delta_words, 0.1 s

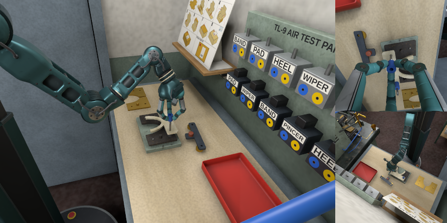R 17 507 698, 0 100 -1, -92 0 40, 17, tips 0 -17 152, 15 8 152, -15 9 152. Base. Camera 655, 1 57 82, 100 -1 0

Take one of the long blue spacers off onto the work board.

R up 20 near 1 tipaway 0 close 15t500505498i494496497m506496497 B500500500
